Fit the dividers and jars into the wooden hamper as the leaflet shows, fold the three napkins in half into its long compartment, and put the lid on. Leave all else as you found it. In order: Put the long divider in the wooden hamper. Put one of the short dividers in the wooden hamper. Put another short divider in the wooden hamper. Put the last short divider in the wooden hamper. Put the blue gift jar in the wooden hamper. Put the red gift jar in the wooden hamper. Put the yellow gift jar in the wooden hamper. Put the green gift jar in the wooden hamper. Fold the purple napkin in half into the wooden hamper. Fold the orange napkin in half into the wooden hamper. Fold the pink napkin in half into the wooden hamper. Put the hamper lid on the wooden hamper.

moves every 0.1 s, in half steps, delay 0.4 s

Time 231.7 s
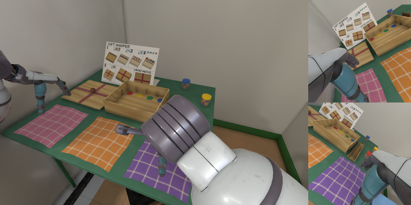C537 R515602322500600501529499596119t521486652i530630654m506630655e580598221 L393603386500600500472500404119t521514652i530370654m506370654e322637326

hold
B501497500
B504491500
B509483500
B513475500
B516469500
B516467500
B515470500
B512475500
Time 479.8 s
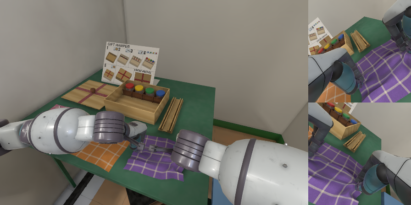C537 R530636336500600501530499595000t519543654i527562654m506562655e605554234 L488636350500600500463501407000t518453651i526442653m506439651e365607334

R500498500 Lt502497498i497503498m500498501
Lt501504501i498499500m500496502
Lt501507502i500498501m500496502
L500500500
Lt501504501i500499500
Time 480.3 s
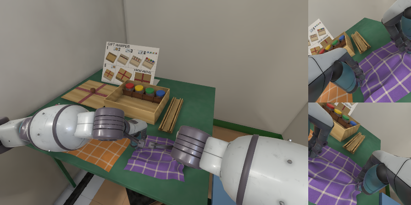C537 R530633336500600501530499595000t519543654i527562654m506562655e605552233 L488633350500600500463500407000t520449650i531439654m506438652e366606335

L502500499504502500500t500505501i500494501m500494501
L503502496506504499500t500512501i500484502m500486501
L506502494507506496500t500515501i500477501m500485500
L507502492507506496500t500512500m500487499
L507502492507506496500i499489499m500489500
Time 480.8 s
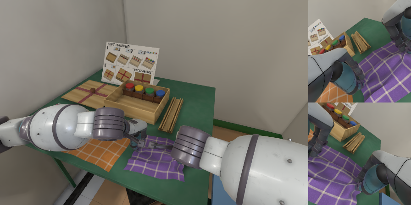C537 R530633336500600501530499595000t519543654i527562654m506562655e605551233 L488633350500600500463501407001t521457652i530437654m506434654e366605335

L505504493505504497500
L504504495503502498500
L503506496m500499500
L502508499
L500510500
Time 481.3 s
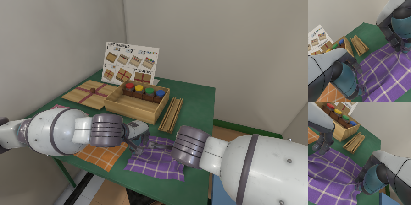C537 R530633336500600501530499595000t519543654i527562654m506562655e605552233 L490634349503600506459507409038t521472653i530413655m506415654e365606335

L500512500
L500514500
L500516500
L500516500
L500518500
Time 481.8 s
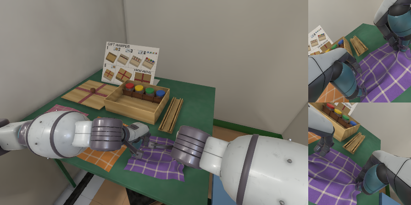C537 R530633336500600501530499595000t519543654i527562654m506562655e605552233 L490636348503600508458508409042t521473653i530411655m506411654e365607334

L500516500
L500514500
L500512500
hold
L500506500
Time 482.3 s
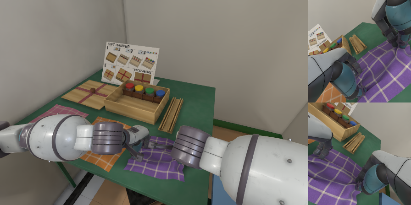C537 R530633336500600501530499595000t519543654i527562654m506562655e605552233 L490640348503600508458508409042t521473653i530411655m506411654e364609333

Lt501500501
hold
hold
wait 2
Lt501496500i500505500m500503500
Lt501495500i500507500m500505500
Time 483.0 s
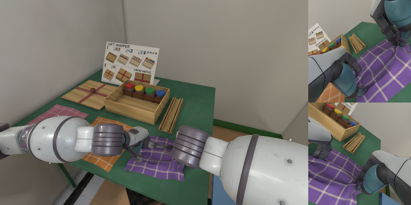C537 R530633336500600501530499595000t519543654i527562654m506562655e605552233 L490641348503600507458508409041t521472653i530411655m506411654e364610333

L499508503t501494500i500507500m500505500
Lt501494500i500507500m500505500
Lt501493499i500507499m500505500
Lt500492499i500507499m500505500
Lt500495499i500506500m500505500
Lt500497499i500504500m500505500
Li500505500m500505500
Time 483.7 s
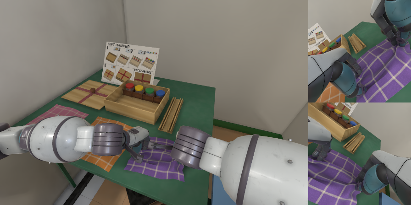C537 R530633336500600501530499595000t519543654i527562654m506562655e605552233 L490641348503600507458508409033t521471654i530419655m506417654e364610333

Li500506500m500505500
Lm500505500
Li500506500m500505500
Li500506500m500505500
Li500506499m500505500
